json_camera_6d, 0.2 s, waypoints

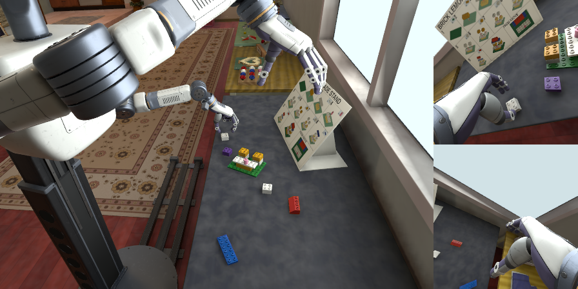R 152 -131 605, 6 82 57, 95 13 -28, 96, tips 15 -12 123, 21 106 124, 4 106 125, -13 107 122, -28 104 102. L 41 -68 1295, 6 82 57, -99 10 -4, 47, tips 15 -16 124, 24 -78 126, 6 -78 125, -10 -40 66, -21 -40 59. Base. Camera 734, -6 -82 -57
{"right": {"position": [0.152, -0.131, 0.605], "rotation": [0.305, -0.555, 0.774, 0.951, 0.130, -0.282], "gripper": 0.096, "thumb": [0.015, -0.012, 0.123], "index": [0.021, 0.106, 0.124], "middle": [0.004, 0.106, 0.125], "ring": [-0.013, 0.107, 0.122], "little": [-0.028, 0.104, 0.102]}, "left": {"position": [0.041, -0.068, 1.295], "rotation": [0.095, 0.561, -0.822, -0.994, 0.102, -0.045], "gripper": 0.047, "thumb": [0.015, -0.016, 0.124], "index": [0.024, -0.078, 0.126], "middle": [0.006, -0.078, 0.125], "ring": [-0.010, -0.040, 0.066], "little": [-0.021, -0.040, 0.059]}, "base": [0.000, 0.000, 0.000]}

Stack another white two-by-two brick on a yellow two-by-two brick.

{"right": {"position": [0.153, -0.131, 0.605], "rotation": [0.306, -0.555, 0.774, 0.951, 0.130, -0.282], "gripper": 0.096, "thumb": [0.015, -0.012, 0.123], "index": [0.021, 0.106, 0.124], "middle": [0.004, 0.106, 0.125], "ring": [-0.013, 0.107, 0.122], "little": [-0.028, 0.104, 0.102]}, "left": {"position": [0.035, -0.066, 1.307], "rotation": [0.103, 0.562, -0.821, -0.993, 0.106, -0.052], "gripper": 0.047, "thumb": [0.015, -0.015, 0.124], "index": [0.024, -0.078, 0.126], "middle": [0.006, -0.078, 0.125], "ring": [-0.010, -0.040, 0.065], "little": [-0.021, -0.039, 0.059]}, "base": [0.000, -0.001, 0.000]}
